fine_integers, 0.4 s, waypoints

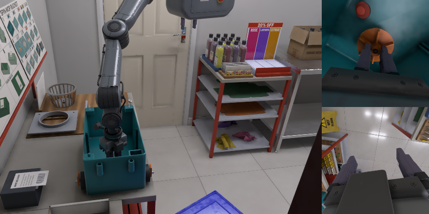R 502 -329 343, 0 0 -100, 0 -100 0, 94. L -320 603 65, 1 0 -100, 20 -98 0, 24. Base. Camera -1148 916 795, 74 -47 -48, -51 -86 4
50164,-32872,34299,31412,-17,-10,9400,-31958,60259,6519,-31232,-3125,-177,2387,0,0,0

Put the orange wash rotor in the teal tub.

50162,-32867,34297,31413,-16,-10,9400,-31960,60240,5542,-31220,-3130,-162,1332,-12,29,3
